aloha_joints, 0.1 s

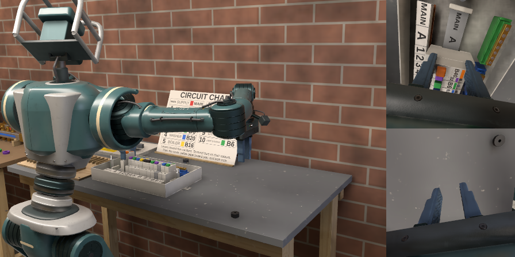R joints 117 83 -112 109 -86 94 -65, 382 -427 144, 0 0 -100, -100 0 0, 30. L joints 97 30 -102 117 -88 80 -4, 364 73 85, 0 0 -100, 100 -1 0, 44. Torso joints 408. Base. Camera -846 -1101 569, 79 57 -23, 57 -82 -3
[1.696, 0.525, -1.776, 2.048, -1.534, 1.394, -0.072, 0.40, 2.050, 1.453, -1.963, 1.899, -1.494, 1.635, -1.131, 0.27, 0.408, 0.000, 0.000, 0.000]

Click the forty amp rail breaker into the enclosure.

[1.688, 0.515, -1.780, 2.044, -1.544, 1.388, -0.064, 0.32, 2.050, 1.453, -1.963, 1.898, -1.494, 1.635, -1.132, 0.27, 0.408, 0.000, 0.000, 0.000]
